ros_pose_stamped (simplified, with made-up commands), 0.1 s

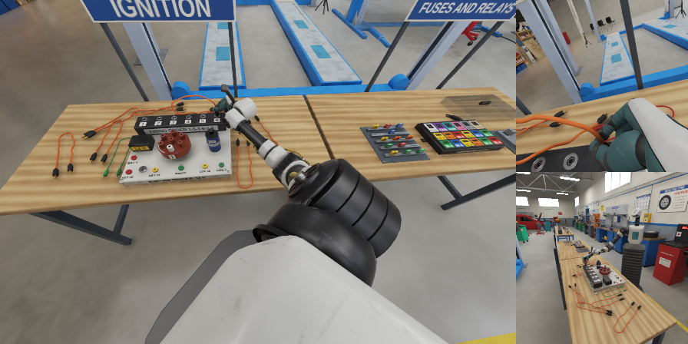R 627 -494 121, 72 40 -57, 49 -87 1, 0, tips 21 43 123, 18 52 123, 7 45 63, -10 43 56, -22 42 51. Base. Head -52 55. Camera 49 -54 640, 32 -45 -83, -79 -61 3
pose: {position: {x: 0.6267, y: -0.4939, z: 0.1208}, orientation: {x: -0.857, y: -0.228, z: -0.448, w: 0.113}}
gripper: {position: 0.0000}
thumb: {thumb_x: 0.0208, thumb_y: 0.0432, thumb_z: 0.1228}
index: {index_x: 0.0181, index_y: 0.0516, index_z: 0.1234}
middle: {middle_x: 0.0066, middle_y: 0.0451, middle_z: 0.0631}
ring: {ring_x: -0.0099, ring_y: 0.0432, ring_z: 0.0561}
little: {little_x: -0.0218, little_y: 0.0420, little_z: 0.0508}
base: {forward: 0.0000, left: 0.0000, turn_left: 0.000}
head: {pan: -0.913, tilt: 0.961}

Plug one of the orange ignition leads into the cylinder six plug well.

pose: {position: {x: 0.6179, y: -0.4978, z: 0.0902}, orientation: {x: -0.870, y: -0.217, z: -0.426, w: 0.123}}
gripper: {position: 0.0003}
thumb: {thumb_x: 0.0195, thumb_y: 0.0705, thumb_z: 0.1084}
index: {index_x: 0.0225, index_y: 0.0261, index_z: 0.1085}
middle: {middle_x: 0.0066, middle_y: 0.0452, middle_z: 0.0631}
ring: {ring_x: -0.0101, ring_y: 0.0426, ring_z: 0.0558}
little: {little_x: -0.0215, little_y: 0.0420, little_z: 0.0508}
base: {forward: -0.0001, left: 0.0001, turn_left: -0.001}
